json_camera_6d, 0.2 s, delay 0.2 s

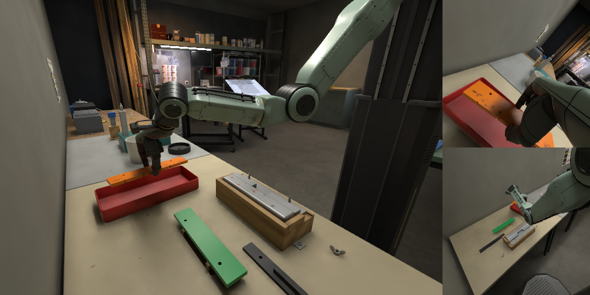R -226 63 656, -5 92 38, -68 -31 66, 27, tips 19 25 148, 19 89 150, 8 55 75, -14 52 68. Base. Camera 395, 0 -94 -34
{"arm": {"position": [-0.226, 0.063, 0.656], "rotation": [-0.729, 0.229, -0.646, -0.683, -0.310, 0.661], "gripper": 0.027, "thumb": [0.019, 0.025, 0.148], "index": [0.019, 0.089, 0.150], "middle": [0.008, 0.055, 0.075], "ring": [-0.014, 0.052, 0.068]}, "base": [0.000, 0.000, 0.000]}

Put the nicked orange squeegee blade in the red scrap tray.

{"arm": {"position": [-0.241, 0.088, 0.679], "rotation": [-0.792, 0.211, -0.573, -0.609, -0.336, 0.718], "gripper": 0.012, "thumb": [0.021, 0.044, 0.144], "index": [0.021, 0.071, 0.146], "middle": [0.008, 0.055, 0.075], "ring": [-0.014, 0.052, 0.068]}, "base": [0.000, 0.000, 0.000]}
